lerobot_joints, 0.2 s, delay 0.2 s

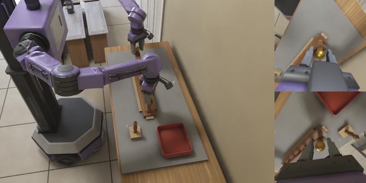R joints 110 50 62 85 76 94 26, 568 -314 143, 0 1 -100, -42 -91 0, 46. L joints 106 18 69 85 80 91 -17, 523 33 143, 0 1 -100, 79 61 0, 46. Torso joints 637. Base. Camera 487 -1022 988, 2 66 -75, 100 -3 0
{"right_j1.pos": 109.9, "right_j2.pos": 50.5, "right_j3.pos": 61.7, "right_j4.pos": 84.5, "right_j5.pos": 75.9, "right_j6.pos": 94.2, "right_j7.pos": 26.3, "right_grip.pos": 49, "left_j1.pos": 106.3, "left_j2.pos": 17.8, "left_j3.pos": 69.1, "left_j4.pos": 85.2, "left_j5.pos": 80.0, "left_j6.pos": 91.2, "left_j7.pos": -16.7, "left_grip.pos": 49, "t1.pos": 637.3, "forward.pos": 0.0, "left.pos": 0.0, "turn_left.pos": 0.0}

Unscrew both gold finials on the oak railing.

{"right_j1.pos": 107.8, "right_j2.pos": 51.3, "right_j3.pos": 64.8, "right_j4.pos": 84.6, "right_j5.pos": 73.7, "right_j6.pos": 95.7, "right_j7.pos": 88.9, "right_grip.pos": 49, "left_j1.pos": 107.8, "left_j2.pos": 17.4, "left_j3.pos": 67.3, "left_j4.pos": 85.3, "left_j5.pos": 82.6, "left_j6.pos": 89.3, "left_j7.pos": -79.3, "left_grip.pos": 49, "t1.pos": 637.3, "forward.pos": 0.0, "left.pos": 0.0, "turn_left.pos": 0.0}
